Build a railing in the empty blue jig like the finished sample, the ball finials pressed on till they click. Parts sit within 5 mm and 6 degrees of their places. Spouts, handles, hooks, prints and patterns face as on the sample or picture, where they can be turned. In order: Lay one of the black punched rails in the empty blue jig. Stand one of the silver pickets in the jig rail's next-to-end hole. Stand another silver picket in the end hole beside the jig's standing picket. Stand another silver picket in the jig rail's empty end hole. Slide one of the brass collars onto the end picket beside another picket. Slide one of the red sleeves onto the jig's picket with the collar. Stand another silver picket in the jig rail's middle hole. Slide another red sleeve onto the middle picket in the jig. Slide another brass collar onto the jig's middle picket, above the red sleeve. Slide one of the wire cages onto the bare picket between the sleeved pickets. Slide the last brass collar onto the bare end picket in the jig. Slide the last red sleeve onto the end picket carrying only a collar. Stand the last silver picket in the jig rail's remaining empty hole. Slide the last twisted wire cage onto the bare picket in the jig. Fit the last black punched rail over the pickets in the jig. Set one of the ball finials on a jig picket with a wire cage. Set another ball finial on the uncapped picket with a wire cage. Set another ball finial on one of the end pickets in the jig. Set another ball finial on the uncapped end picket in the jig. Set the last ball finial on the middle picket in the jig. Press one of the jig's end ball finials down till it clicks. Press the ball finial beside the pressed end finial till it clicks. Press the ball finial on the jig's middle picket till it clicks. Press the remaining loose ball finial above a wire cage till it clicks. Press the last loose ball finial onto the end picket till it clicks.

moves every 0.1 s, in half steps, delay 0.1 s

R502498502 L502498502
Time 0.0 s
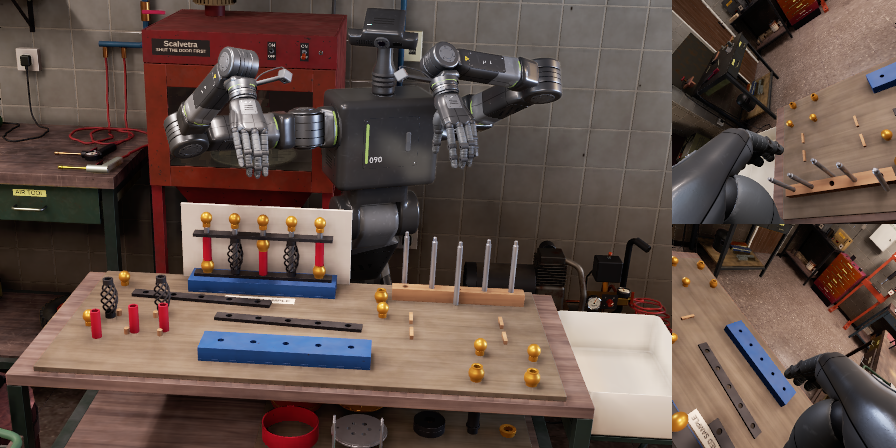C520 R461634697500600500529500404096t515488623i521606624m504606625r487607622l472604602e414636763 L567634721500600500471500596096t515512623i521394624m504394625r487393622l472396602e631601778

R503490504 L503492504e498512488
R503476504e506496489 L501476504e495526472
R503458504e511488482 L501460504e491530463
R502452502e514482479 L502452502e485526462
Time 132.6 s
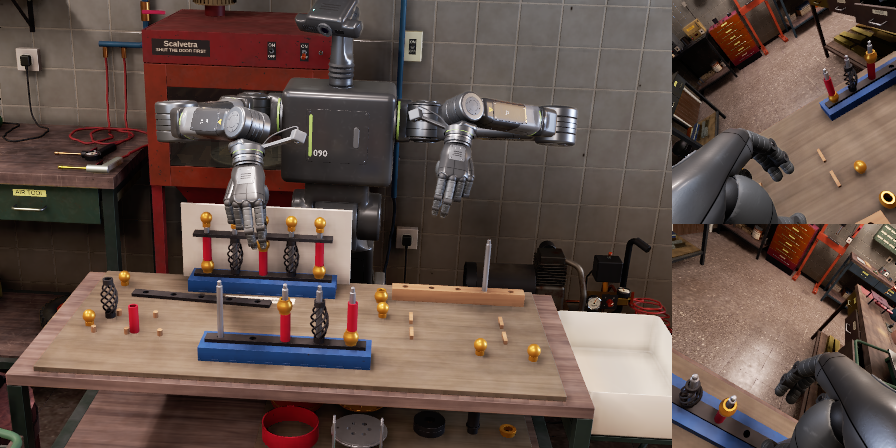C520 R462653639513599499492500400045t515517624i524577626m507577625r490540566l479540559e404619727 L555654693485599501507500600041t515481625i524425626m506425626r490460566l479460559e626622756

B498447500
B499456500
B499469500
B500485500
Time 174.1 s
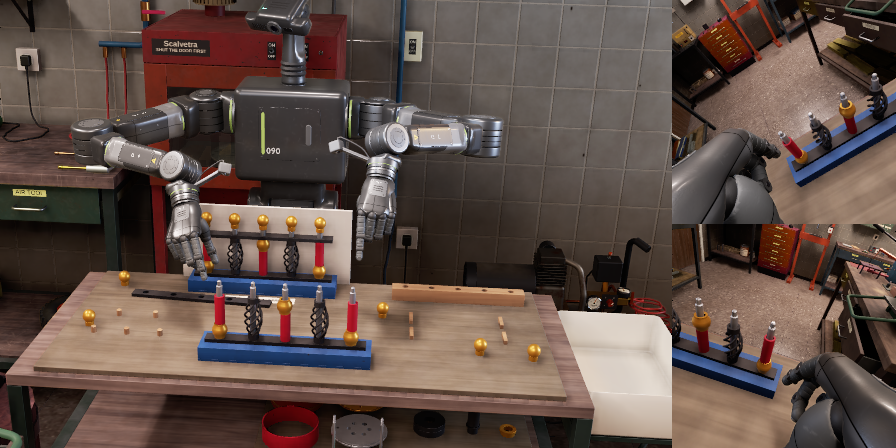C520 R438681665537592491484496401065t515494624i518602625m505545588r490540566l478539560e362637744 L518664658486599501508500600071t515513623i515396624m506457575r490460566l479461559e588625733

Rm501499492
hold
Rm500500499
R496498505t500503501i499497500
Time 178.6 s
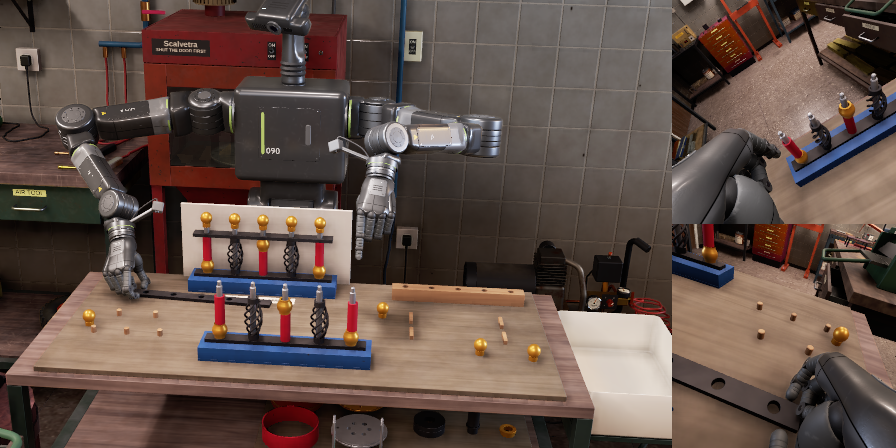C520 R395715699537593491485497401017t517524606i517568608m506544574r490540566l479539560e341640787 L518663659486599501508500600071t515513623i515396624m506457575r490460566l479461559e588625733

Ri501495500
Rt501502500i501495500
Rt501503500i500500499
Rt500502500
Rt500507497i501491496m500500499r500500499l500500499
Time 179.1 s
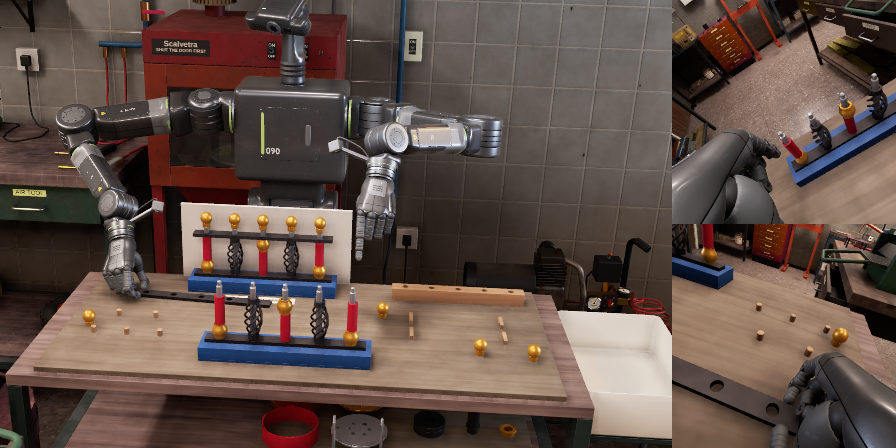C520 R395715698537593491485496401012t517528606i517566607m506544574r490540566l479539560e341640787 L518663658486599501508500600071t515513623i515396624m506457575r490460566l479461559e588625733

Rt501515494i503483492m500500497r500500497l501500497
Rt502521489i505477487
Rm500500497r500500497l501501497
Rt502523488i505477486m500500497r500500497l501501497
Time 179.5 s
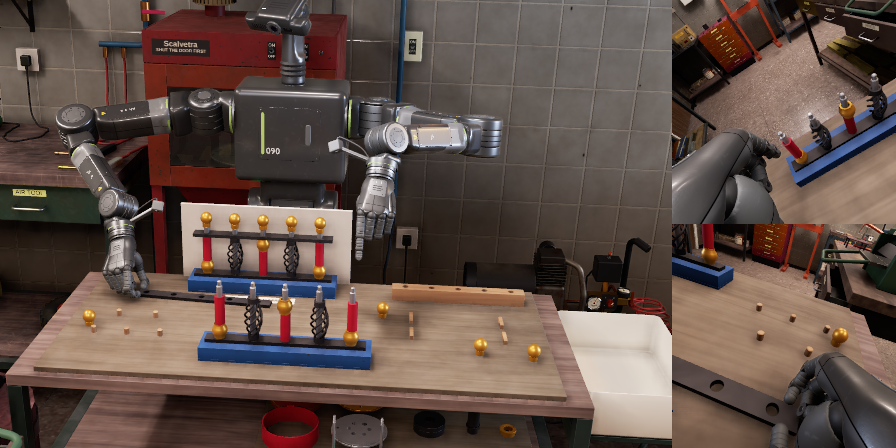C520 R395714698537593491485496401011t518528607i518564608m506544571r490540563l479539557e341640787 L518663658486599501508500600071t515513623i515396624m506457575r490460566l479461559e588625733

Rm500500497
Rm500500497r500500497l500500498
hold
Rm500500497r500501497l500500498
hold
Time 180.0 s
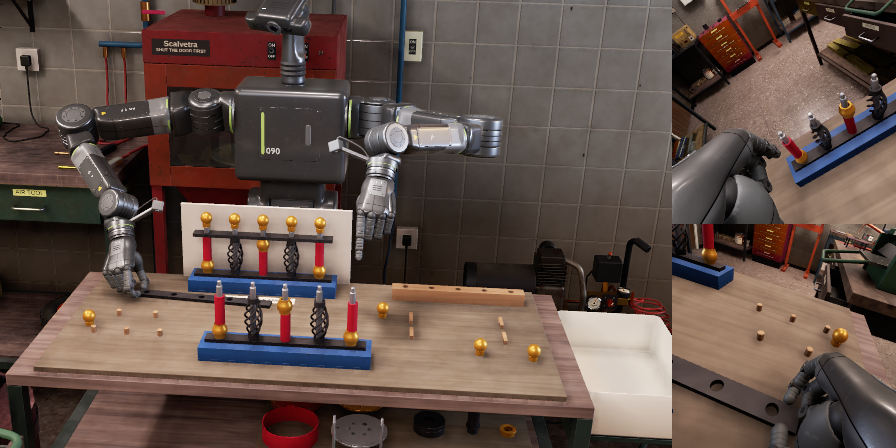C520 R395714698537593491485497401011t518528607i518564608m506544566r490541558l479540553e341640787 L518663658486599501508500600071t515513623i515396624m506457575r490460566l479461559e588625733

Rm500500497r500501498l500501498
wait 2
R503498498500504500500t502523487m500501499r499501499l500501499 L482502502500502500500t500495501i500505501
R506496491500508500500 L461508501499504503500t500489501i500511501
R509496488500512500500 L432520500499508503500t500488501i500512500
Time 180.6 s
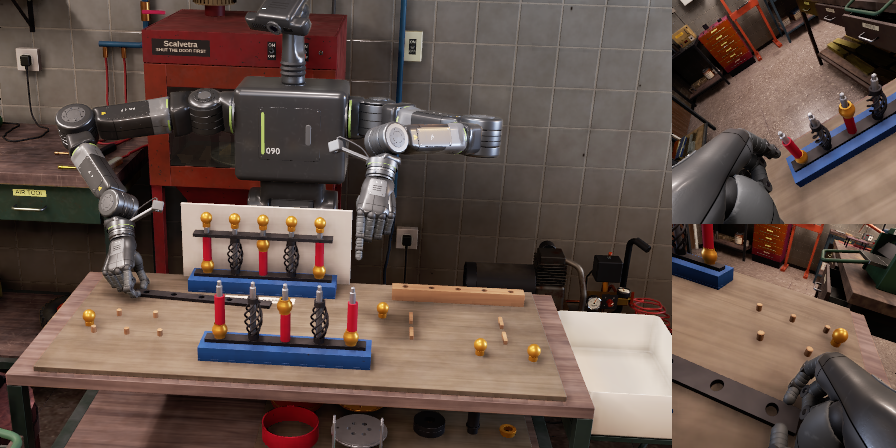C520 R395714698536593491483497401012t517528607i518564608m506544563r490542557l478541551e341640787 L516664659486599501509500600066t515510624i515400626m506457575r490460566l479461559e586625731

R510496482498514501500 L416534501499510506500t500489499
R513496480498516501500 L404552501500514507500t500489493i500508490e451520462
R515496479500516500500 L401564500501516509500t500487486i501512483
R514498477500516500500 L401570500499518510500t501489484i501511484
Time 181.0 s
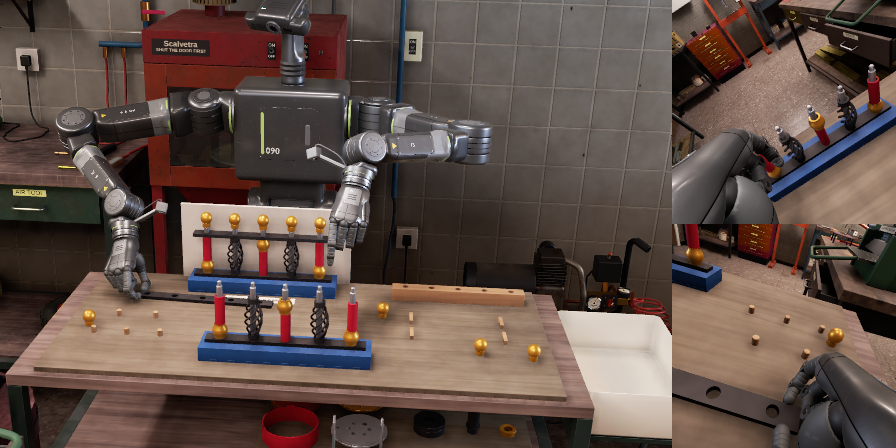C520 R397714695535593487474497403011t515528607i518565609m506545563r490542556l478542551e342642783 L499671659483598502516501599042t515493621i515415620m506457575r490460566l479461559e577629724

R514498477500516500500 L404580501499520510500t501491489i501510491
R514498477498518501500 L411582501498518508500i500503498
R517498475499518503500 L417588500498518508500i500503500
R518498472500518504500 L431588498498514508500i500501500e451548481
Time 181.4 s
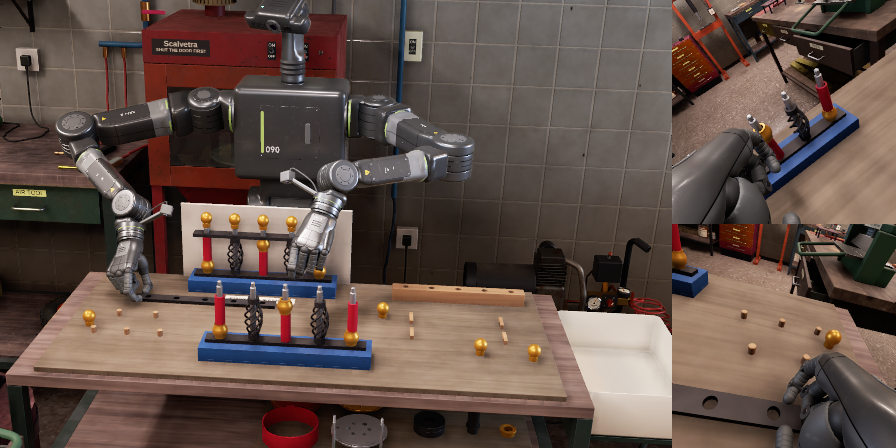C520 R398714692534593484465496406011t512529606i518565610m506545563r490542556l478542551e343644779 L481686659478597504528502596026t516482607i516426608m506457575r490460566l479461559e566639719

R518498472503516505500 L448586500500510507500t500497499i501503499m500500498r500500499
R519500469503516505500 L469570500t500498500i500501500m500500499r500500501
R520500468503518505500t512522488i505475483r500501499 L484554501499502503500t500499500i500502500
R521500466501516506500 L497530499t500497499i500504499m500500499r500500499l500500499
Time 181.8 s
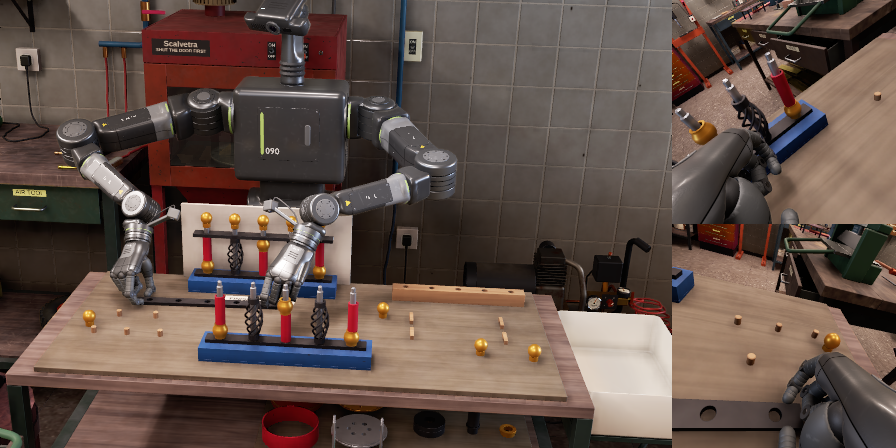C520 R401714687529594482457497410011t509529606i518566610m506545563r490542556l478542551e346648772 L471701659475597506534503594023t516480606i517428607m506457573r490460566l479461559e560646717

R519500469503512505500 L502512499t500501500i500501500m500500501r499500500l500500501
R512500478502508503500 Lt501500500i500498500r499500500
Lr500500501l500500501
Lt500499500
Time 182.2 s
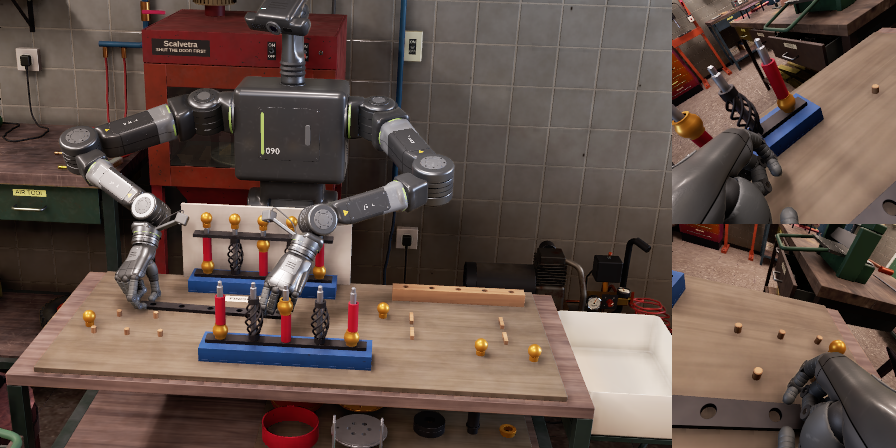C520 R403714682526595482452497412012t511528607i517565610m506545563r490543556l478542551e349649767 L471704658474597505534504594022t517479606i517429607m506457574r489460566l478461560e560647717

hold
R501498502500504500500
hold
Rt510523487i505476484
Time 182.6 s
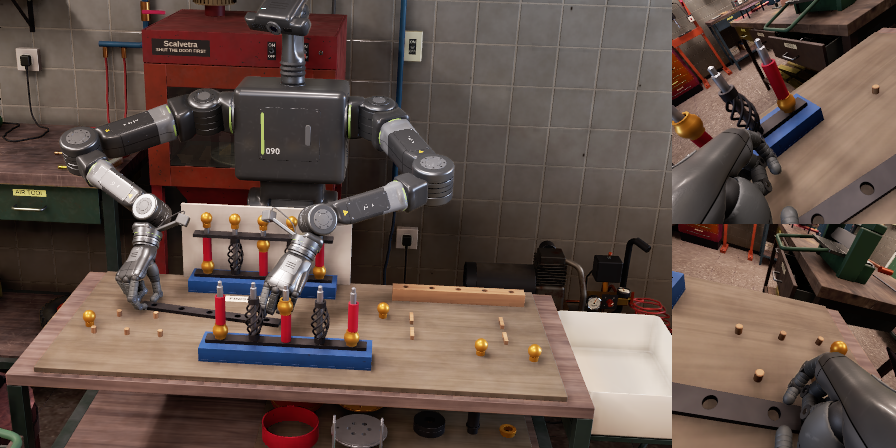C520 R403714682526595482452496413012t513528607i517565610m506545563r490543556l478542551e349649767 L470704658474597505534504594021t517478606i517427607m506457574r490460566l478461560e560647717

L504494507501498502500
L506486517501494506500
L507482526503490512500
L508484532503488517500
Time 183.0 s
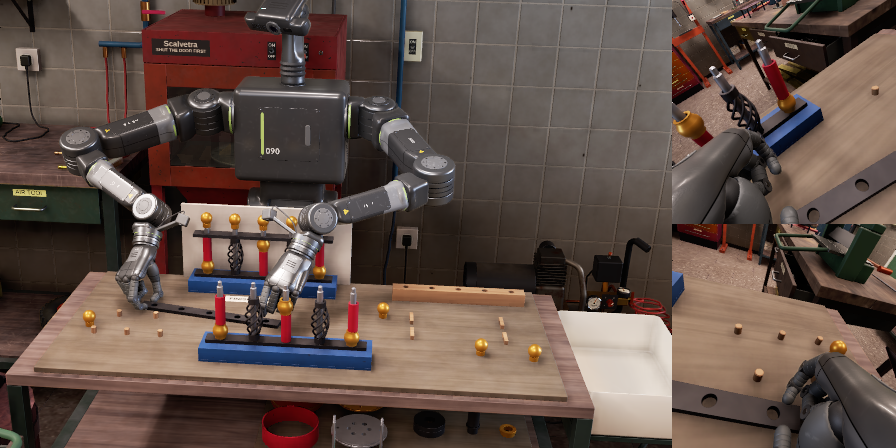C520 R403714682526595482452496413012t514528607i518565610m506545563r490543556l478542551e349649767 L471702661471596505530504595021t517478606i517427607m506457574r490460566l478461560e563648718

L509498530505490516500
L508514524504492510500
Rt509524487 L504520514501496506500
L501514506
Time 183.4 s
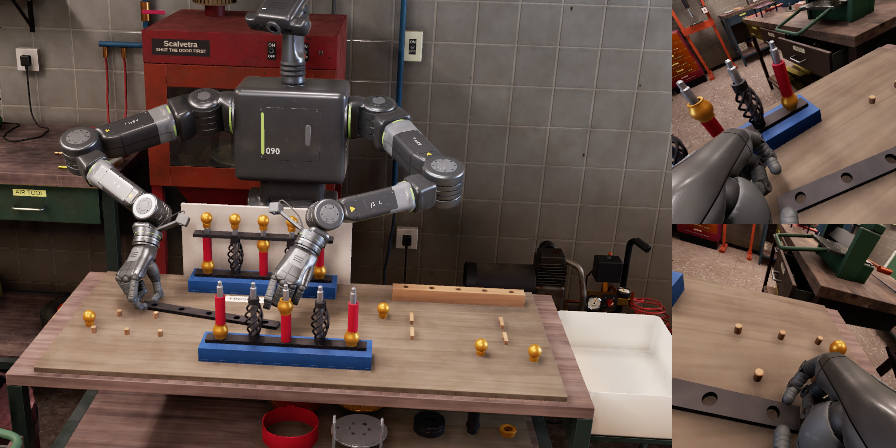C520 R403714682526595482451496413012t515528607i518564610m506545563r490543556l478542551e349649767 L472703665464593506525504597021t517478606i517427607m506457574r490460566l478461560e566651721

hold
hold
hold
L500512493500504500500
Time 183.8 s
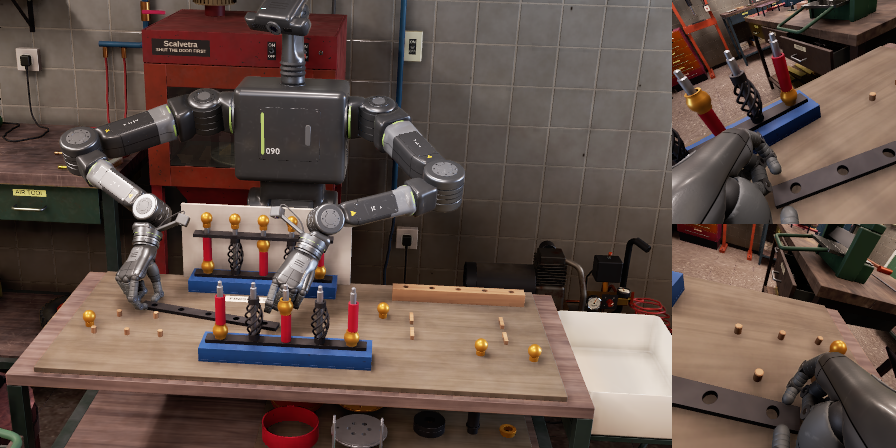C520 R403714682526595482452496413012t515528607i518564610m506545563r490543556l478542551e349649767 L472705665463593505525504597021t517478606i517427607m506457574r490460566l478461560e567652721

L499526487500506500500e487500494
L497540480500508500500e482506494
L497540480500508500500
L498540489
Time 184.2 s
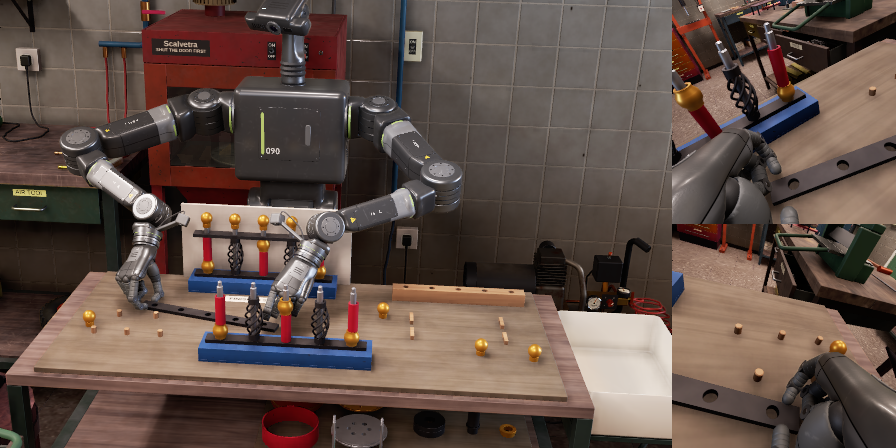C520 R403714682526595482451496413012t516528607i518564610m506545563r490543556l478542551e349649767 L471710662463593507529504596021t517478606i517427607m506457574r490460566l478461560e564653720

L501532497
Rt509524487 L501520502
L503516505i499499502
hold
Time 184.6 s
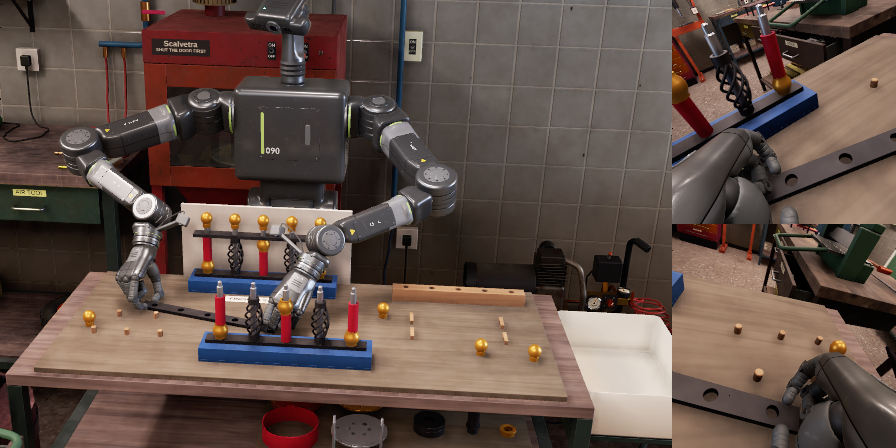C520 R403714682526595482451496413012t517528607i518564610m506545563r490543556l478542551e349649767 L470714661463593507530505595021t517478606i517429605m506457574r490460566l478461560e562655720

hold
Rt507523488i504479485 L506502506t500497500i499500503
Rt506521490i503481487 L506494506t501495500i500503503
Rt506519491i503482488 L505492504
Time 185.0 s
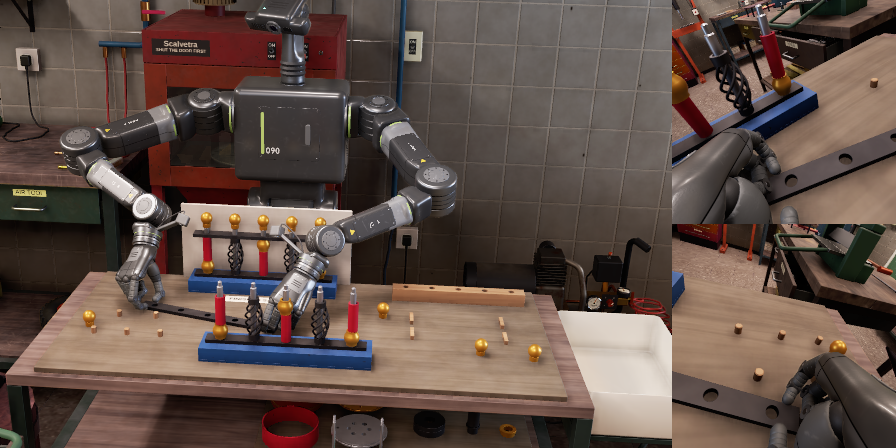C520 R403714682526595482452496412012t518527607i518564610m506545563r490543556l478542551e349649767 L470713661463593507530505595019t517477606i517428606m506457574r490460566l478461560e563654720

Rt507518491i503483489 Li500504501
Rt506517492 Lt500498500i500505500
Rt505516493i501484490 Li501505500
R503498501500500500500 Lt500498500i501505500
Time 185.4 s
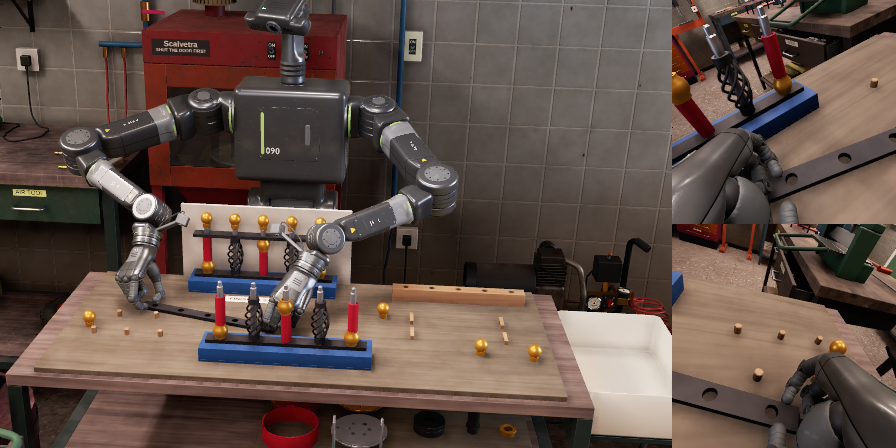C520 R403714682526595482451496413012t519527607i519564610m506545563r490543556l478542551e349649767 L471713661464593508530504595013t517473606i517434608m506457574r490460566l478461560e563654720

R501498502500498500500t505515493i502485491 Lt500497500i500505500
R500498500500492500500i503486491 Lt500497500i500505500
R500498500500486500500 Lt500497500i500505500
R500498500500482500500 Lt500497500i500505500
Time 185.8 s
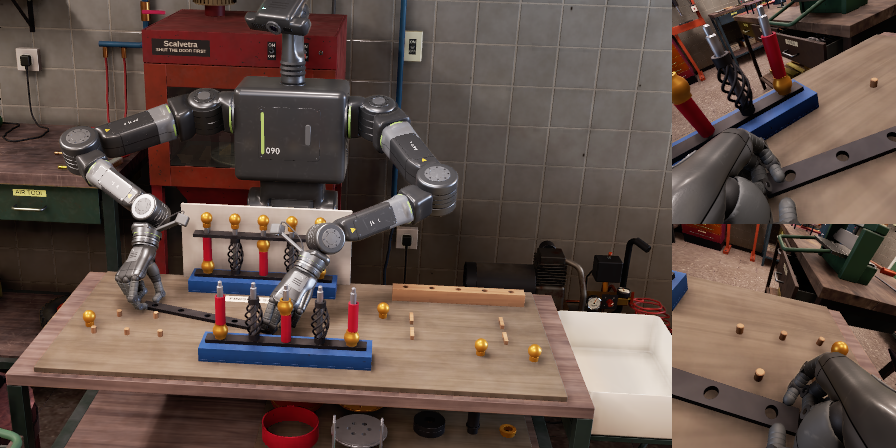C520 R403714682526595483455496411012t520527608i518564609m506545563r490543556l478542551e348649768 L471713661464593508530504595006t517470606i518439608m506457574r490460566l478461560e563654720

R500496500500482500500t503515493i502487492 Lt500497500i500505500
R503496501500482500500 Lt500497500i500505500
R503496501498484501500 Lt500497500i500505500
L502498503t500497500i500505500
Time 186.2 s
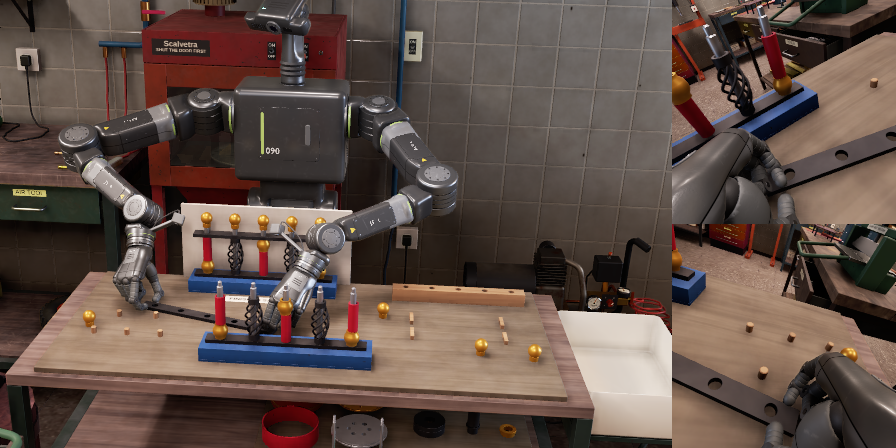C520 R403714682528595487467497406012t523527607i518563608m506545563r490543556l478542551e347648769 L471713661464593508530504595000t517466607i519445608m506457574r490460566l478461560e563654720

R503494501500496500500t499515493i502488493 Lt500497500i500503500
Lt500496500
hold
Lt500496500
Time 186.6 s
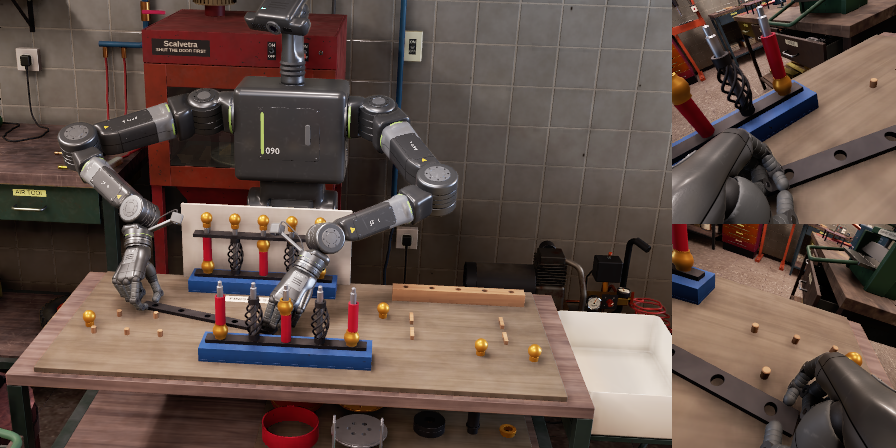C520 R403714682529595487470496405012t524527608i518563608m506545563r490543556l478542551e347647769 L471713661464593508530504595000t517462607i519448608m506457574r490460566l478461560e563654720

Rt497514493 L501490502t500504499i499491499
L501476502t500510501i498484499
L500458496499502498500t500516501i498481499
L500444488499506494500t499513500
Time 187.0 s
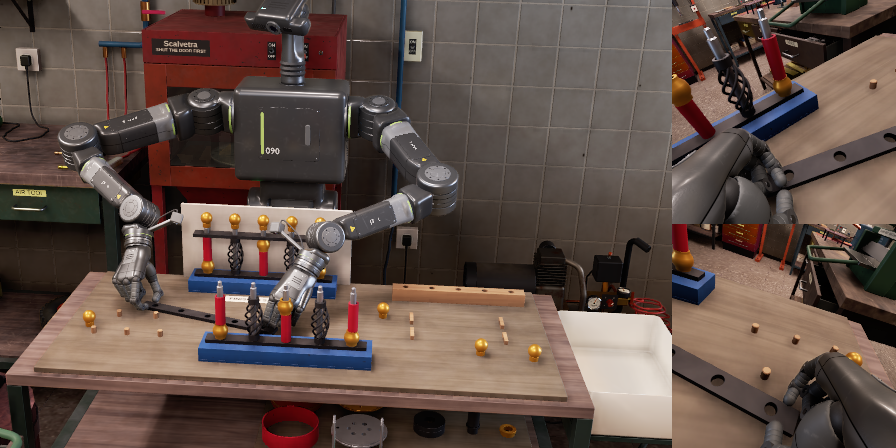C520 R403714682529595487470496405012t523527608i518563608m506545563r490543556l478542551e347647769 L471711661464593508530504595006t517467607i518437607m506457574r490460566l478461560e563652720

L497444483496508490500t499509499i499494500
L497456480495508489500e483462484
L498482485496508490500
L500504488
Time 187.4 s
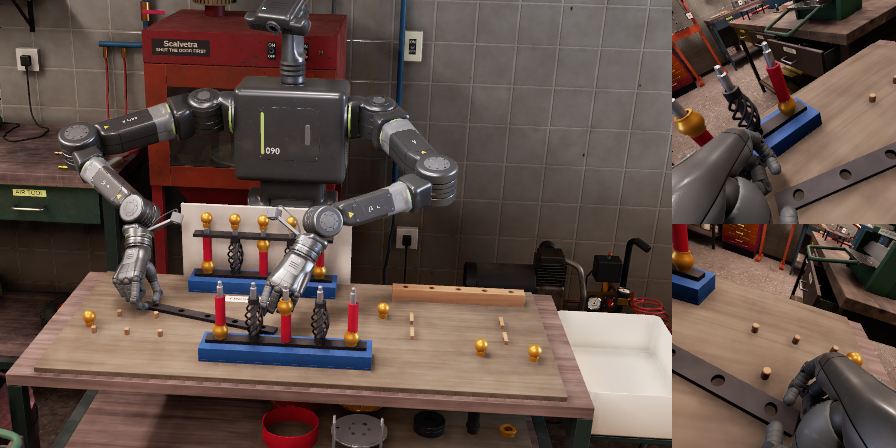C520 R403714682529595487470497405012t523528607i518563608m506545563r490543556l478542551e347647769 L470702658470595507535504594021t516479606i517428607m506457574r490460566l478461560e561646717

Rt497514493i503487493 L501516494
hold
hold
hold
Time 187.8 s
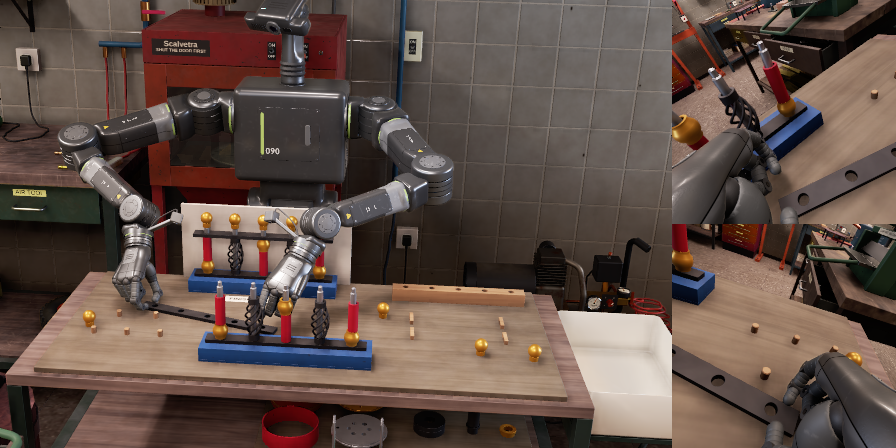C520 R403714682529595487470496405012t522528607i519563608m506545563r490543556l478542551e347647769 L470704656471595508536503593022t516479606i517428607m506457574r490460566l478461560e560647717

L502512503
L502528503
Rt496514493 L502544503
L501546502500498500500
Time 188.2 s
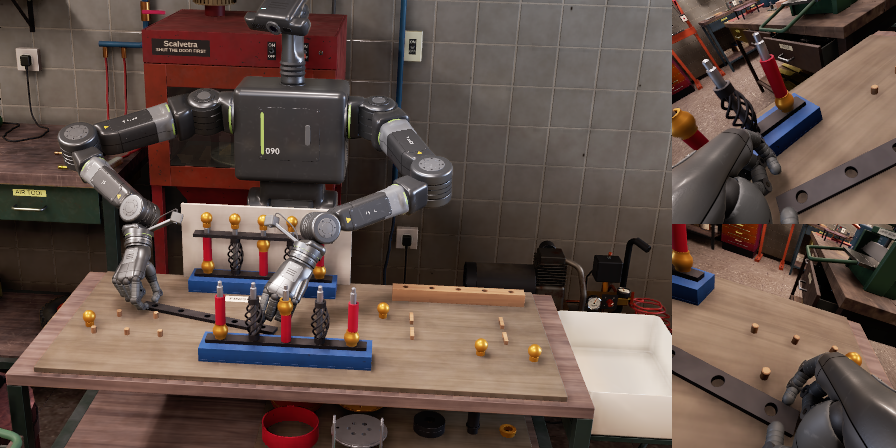C520 R403714682529595487470496405012t521528607i519563608m506545563r490543556l478542551e347647769 L470710657471595508536503593022t516479606i517428607m506457574r490460566l478461560e559649717

L502542503
L503532501
L503516501
hold
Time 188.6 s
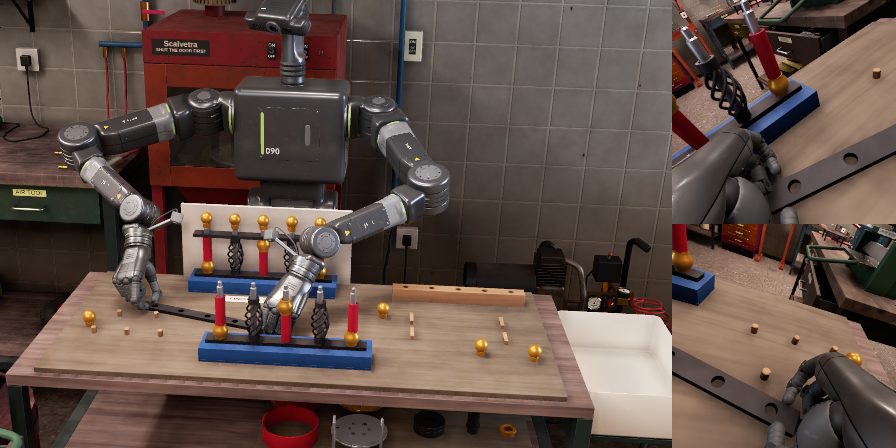C520 R403714682529595487470497405012t521528607i519564609m506545563r490543556l478542551e347647769 L470715657471595507536503593022t517479606i517428607m506457574r490460566l478461560e558653718

hold
hold
L501498502t501495500i501505500
L501492502
Li500505500
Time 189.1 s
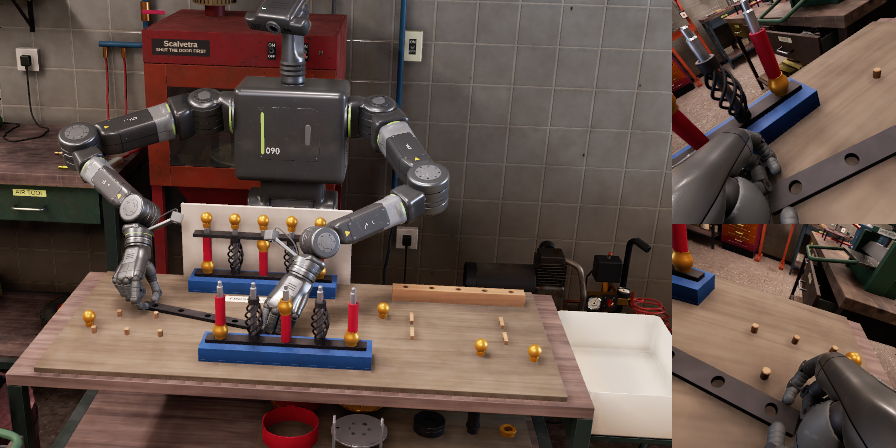C520 R403714682529595487470497405012t520528607i519564609m506545563r490543556l478542551e347647769 L470715657471596508536503593019t517477606i517430607m506457574r490460566l478461560e558653718

Lt499502500i500505500
Lt499503500i500505500
Li500505500
L502496503i501505500
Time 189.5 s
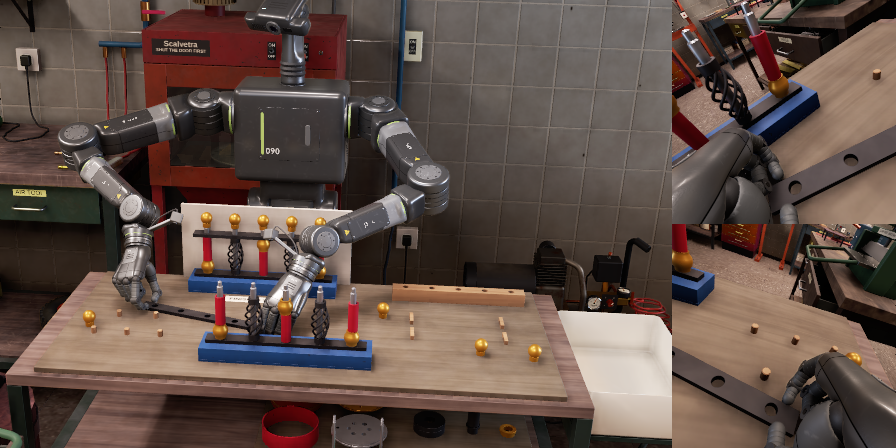C520 R403714682529595487470497405012t520528607i519564609m506545563r490543556l478542551e347647769 L470714657471596507535503593016t517478606i518436608m506457574r490460566l478461560e558653718

Li500505500
R502500503500502500500t496514492 Li500505500
R502500503500504500500e501494494 Lt500497500i500502499m500500499r500500499l501500499
R502500503500506500500e501496494 Lt500496499i500502498m500500498r500500498l501500498
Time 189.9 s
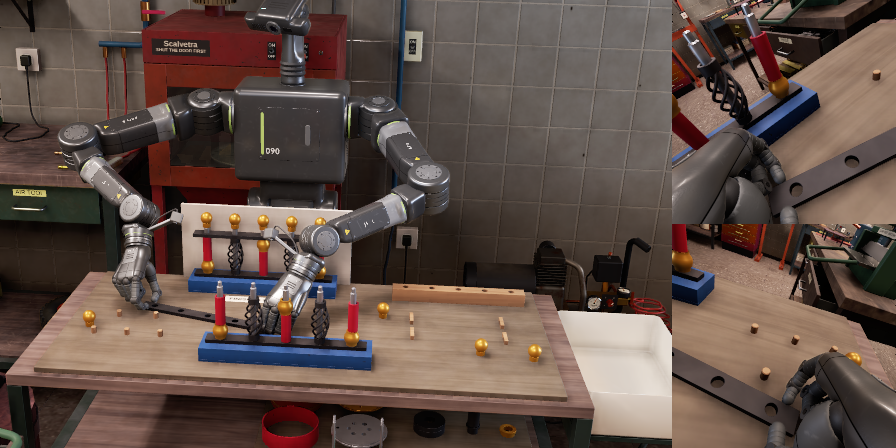C520 R403714682529595487469497405011t520528607i519564609m506545563r490543556l478542551e347647769 L470714657471596507535503593015t516478606i518440608m506457574r490460566l478461560e558652718

R502498503500506500500 Lt501494499i501503498m500500497r500500497e499492498
R502500503500506500500 Li501505498m500500497r500500497l500500498
Li501507497m500500497r500500497l500500498
R503500501498502501500 Lt500496498i501508496m500500497r500500497l500500498
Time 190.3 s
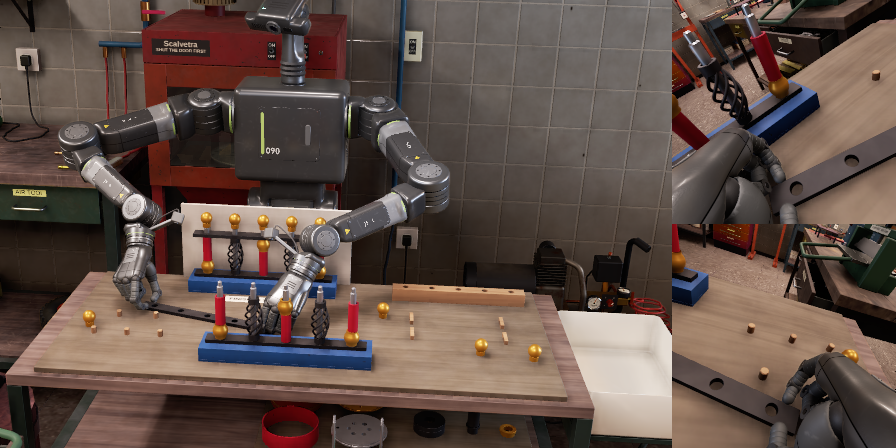C520 R403714682528595486465497406011t519528607i519564609m506545563r490543556l478542551e347647769 L470714657471595507535503593012t517475607i518438609m506457571r490460563l479461557e558651718

Lt500495498i501509496m500500497l500499498
L503500501t501495497i502509495m500499498r500499498
Lt501495497i502510495m500499498l500499498
Lt501494496i502511494r500499498
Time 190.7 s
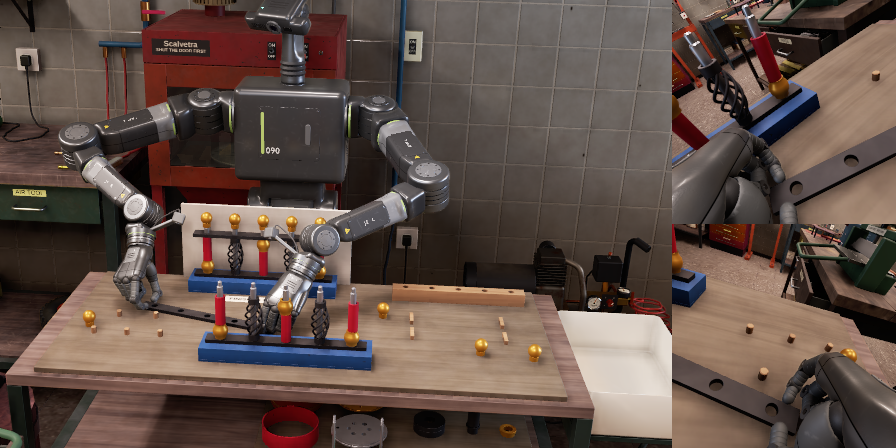C520 R403714682528595485464496407011t518528607i519564609m506545563r490543556l478542551e347647769 L470714657471595507536503593012t517474608i518438609m506456567r490459560l478460554e558651718

R501490502 L501492502i502512494
R501476502 L501478502
R503454498 L504454500t501493496i503513493m500500499r500499499l500499499
R507430496 L508430497t500492495i502514492m500500498
R516416488500496500500 L516416492498498501500
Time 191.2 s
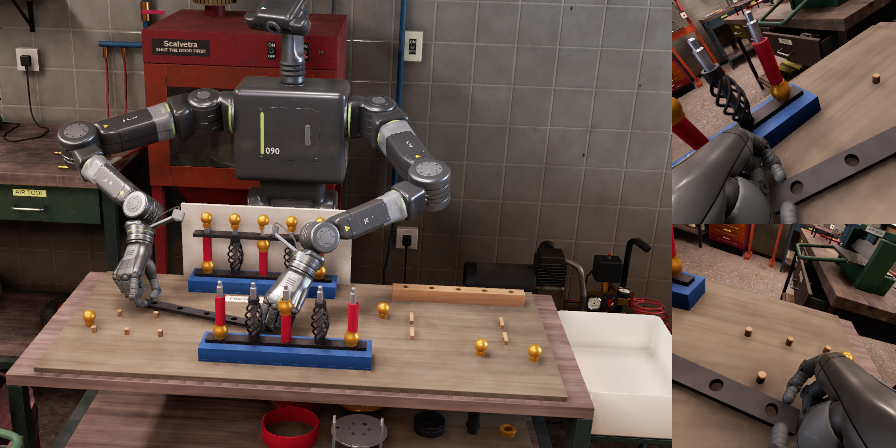C520 R403709681528595485464496407011t517529607i519565609m506545563r490543556l478542551e347645769 L470709656471596508535503593012t518474608i520438609m506456566r490458559l478459553e559648717

R526406470500494500500 L528408485500494500500t499490494i501514492r500499499l500500499
R536404452500490500500 L545404474500490500500e523448500
R545404436501488502500 L554404466500488500500t501489492i503515491m500499499r499499498e525448503
R552408428501484502500 L561410462500486500500e524450504
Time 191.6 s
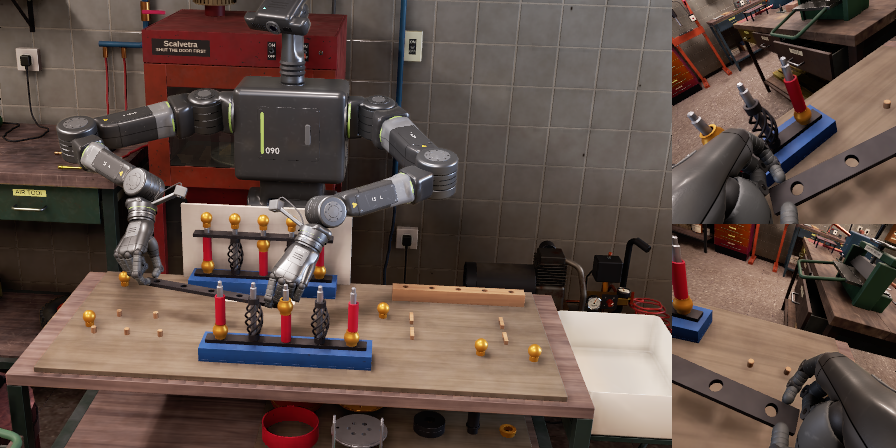C520 R408693675529595487468496405011t517529607i519565609m506545563r490543556l478542551e349640762 L476692653471596506531504595012t517474609i518438609m506456565r490457558l478459552e564639718

R556412423500484500500 L566416459500484500500
R559418421500484500500e553468422 L571420458500484500500i503515492m500500499r500500499l501499499
R565422419498484501500e560466423 L574424456500484500500
R569426414498484501500 L579428453500484500500
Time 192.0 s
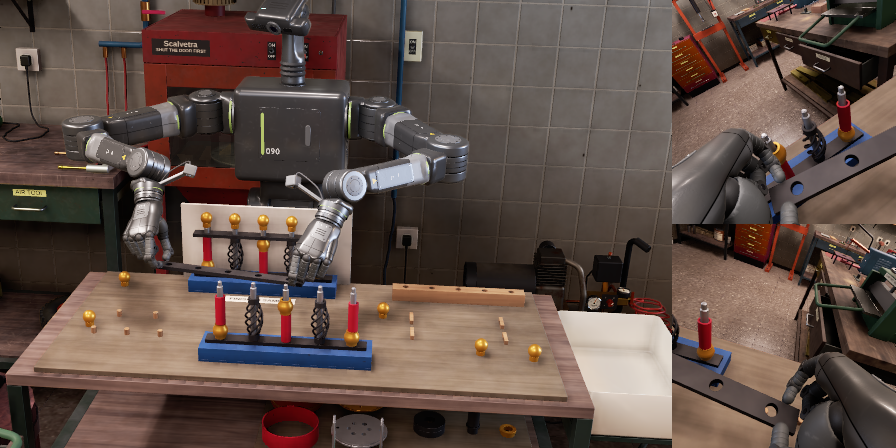C520 R418677660530595491478497403011t517529607i519565609m506545563r490543556l478542551e359634747 L488677644471596503522504598012t517474608i518438609m506455563r490457556l478458551e569632719

R574434414498484501500 L583436451500486500500
R576446415498486501500 L581444449500486500500
R578454416497488499500 L583454448500486500500
R574472426499490498500 L576472452500488500500
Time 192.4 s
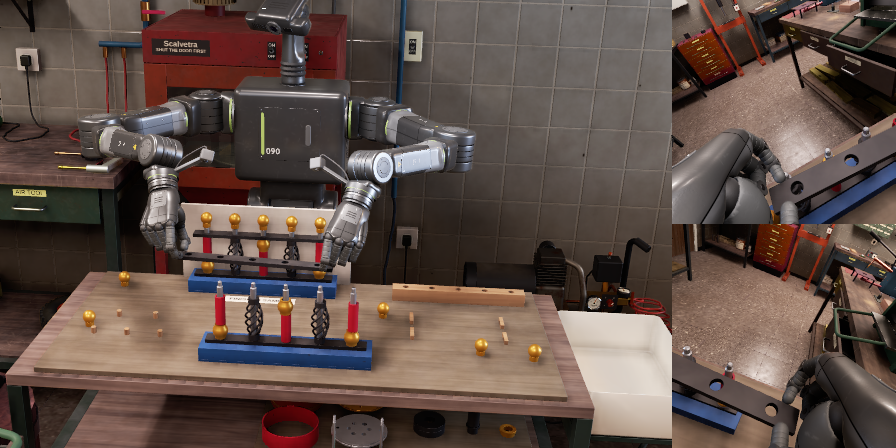C520 R434665641530595494488497401011t517529607i519565609m506545563r490543556l478542551e375630733 L505665633470595500512503599012t517474608i518438609m506455563r490457556l478458551e571628720

R565492441497492499500 L569492459500492500500
R547510459t500512494i501485492 L550510471
R528522478 L529520482
R511522491 L512520493
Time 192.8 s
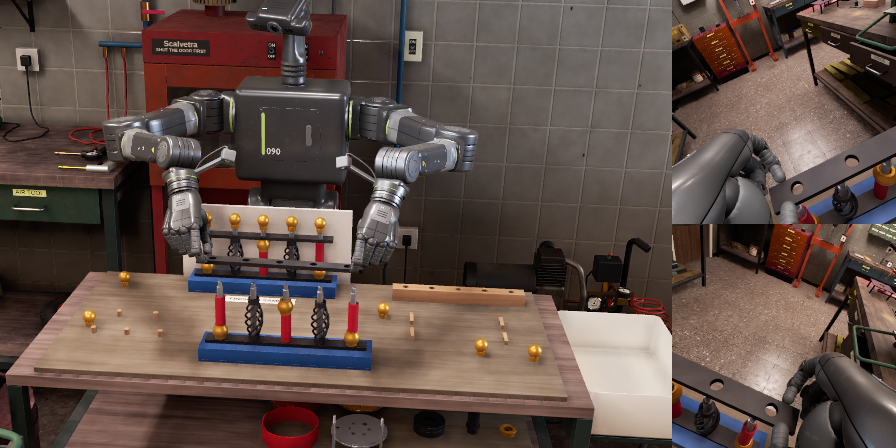C520 R444665632530595495492497400011t516529607i517565610m506545563r490543556l478542551e388630726 L515666627470595500508503600012t517473608i518438610m506455563r490457556l478458551e570630720

hold
hold
R498496504500500500500 L500496504
hold
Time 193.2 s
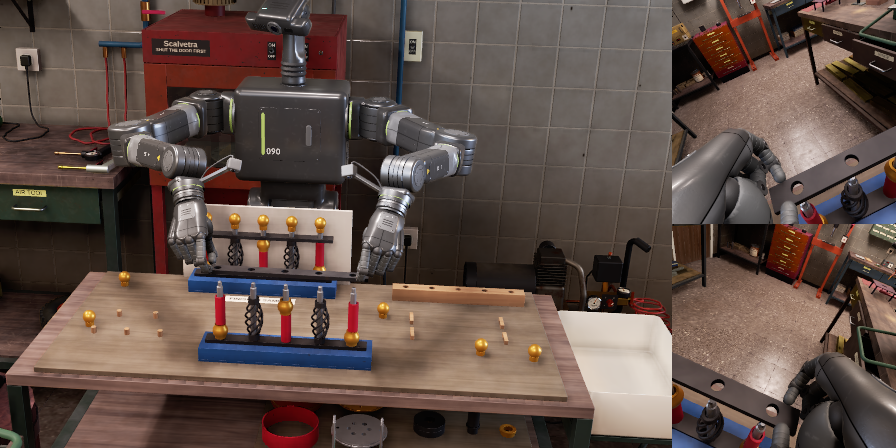C520 R445668632530595494492496400011t516529607i517565610m506545563r490543556l478542551e389631726 L516668626470595499508503600012t517473608i518438610m506455563r490457556l478458551e570631720

hold
R497496502
hold
R496502505 L499500503e496494498
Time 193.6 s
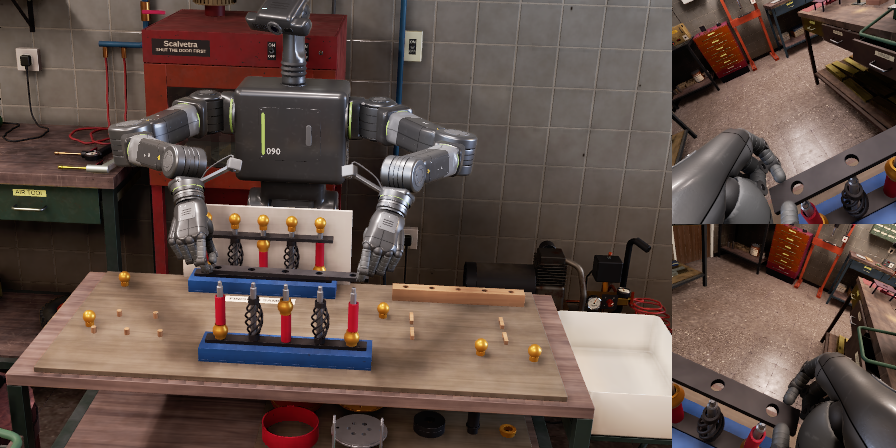C520 R445668631530595494492497400011t516529607i517565610m506545563r490543556l478542551e389631725 L516668626470595499508503600012t517473608i518438610m506455563r490457556l478458551e570631720

R498512508499502498500e497500499 L500508504
R501520509 L501514506499500498500
R501520509499502498500 L503516508t499489492
R501514509 L503510505
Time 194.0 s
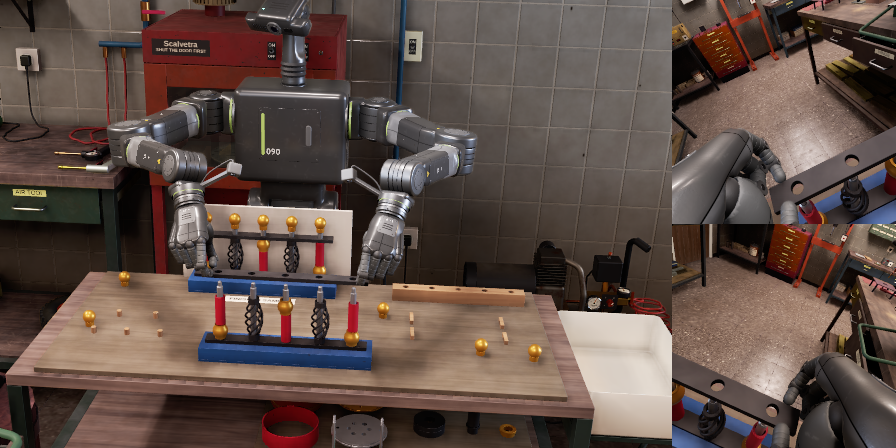C520 R446671632531595494491496400011t516529607i517565610m506545563r490543556l478542551e388632726 L517671626471596499508504600012t517473608i518438610m506455563r490457556l478458551e571631721

R499506506 L502504503
hold
L500496504
R498496504
hold
R498500504 L499500503
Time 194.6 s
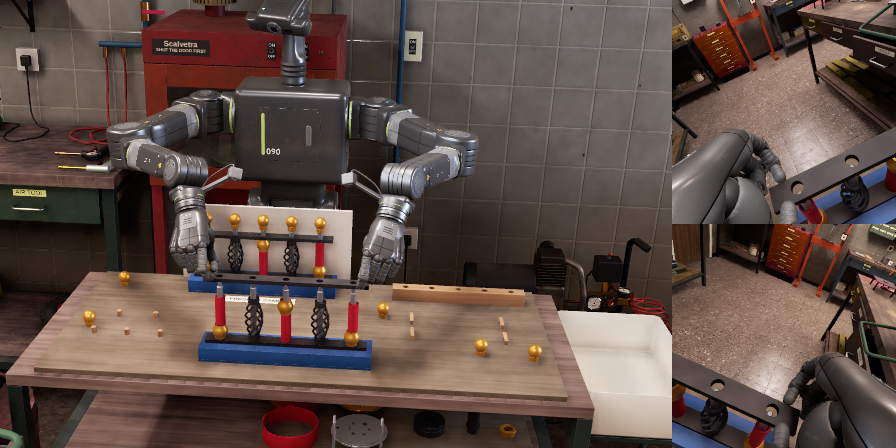C520 R446673633531595494491497400011t516529607i517565610m506545563r490543556l478542551e388633726 L517672626471596499508504600012t517473608i518438610m506455563r490457556l478458551e572632721

R497504502 L499504503
R497508502 L499508503
R497510502 L499508503
R498510504t502512494i504484491 L500508504
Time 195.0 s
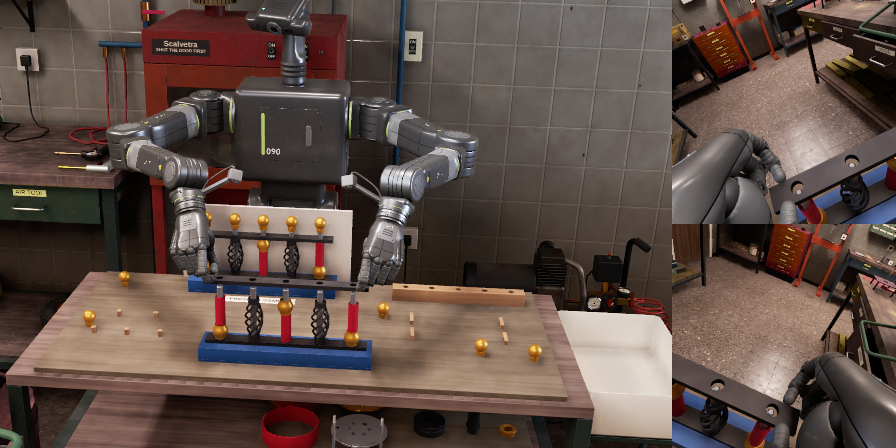C520 R446674633531595494491496400011t516529607i517565610m506545563r490543556l478542551e388634726 L517674626471596499508504600012t517473608i518438610m506455563r490457556l478458551e571633721

R498510504 L500508504
R499508503 L500508504
R500508504 L498508504
R502508503 L498508504
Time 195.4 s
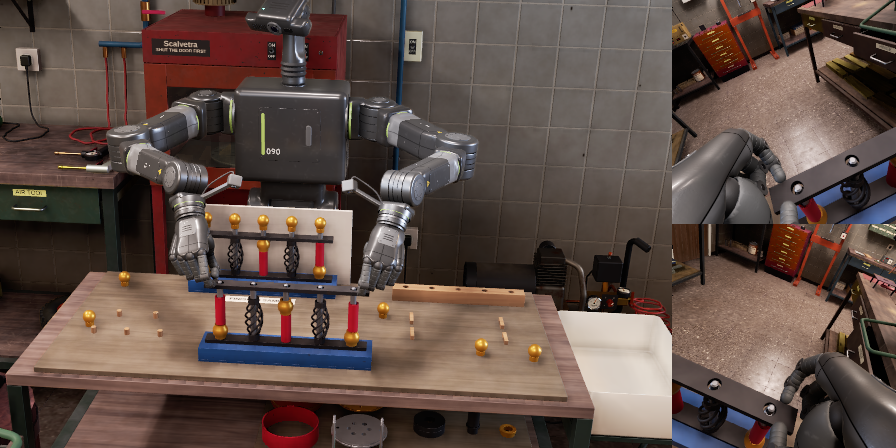C520 R445677632531595494490497401011t519528607i521564610m506545563r490543556l478542551e388635726 L517677626471596499508504600012t517473608i518438610m506455563r490457556l478458551e572634721

R500508504 L497508502
R502508503 L497508502
R500510504 L497508502
R502510503 L498508504
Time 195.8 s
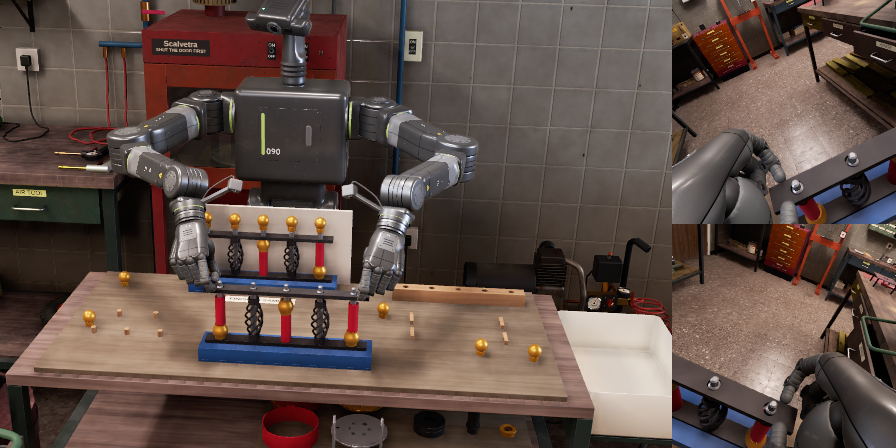C520 R445679633531595494490497401011t519528607i521564610m506545563r490543556l478542551e388637726 L517679626471596499508504600012t517473608i518438610m506455563r490457556l478458551e572635721

R500510504 L498508504
R502508503 L498510504
R500508504 L498508504
L498504504
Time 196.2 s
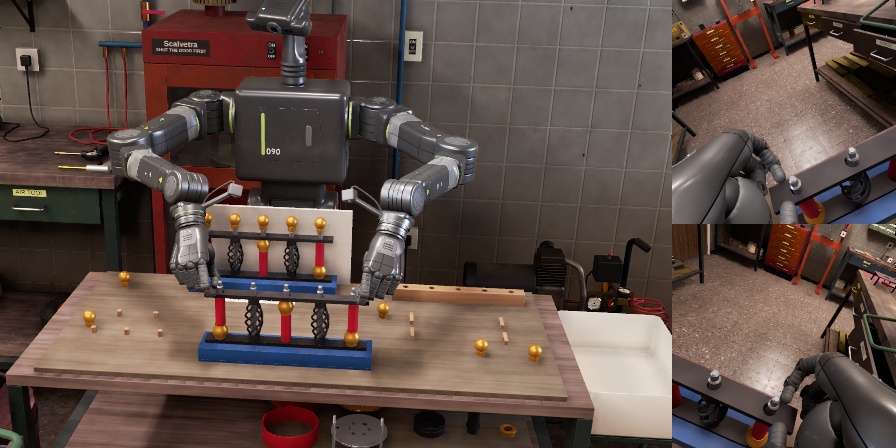C520 R445682632531595494490496401011t519528607i521564610m506545563r490543556l478542551e388638726 L517681626471596499508504600012t517473608i518437610m506455563r490457556l478458551e572636721

R499496503 L498494504
L498494501
hold
hold
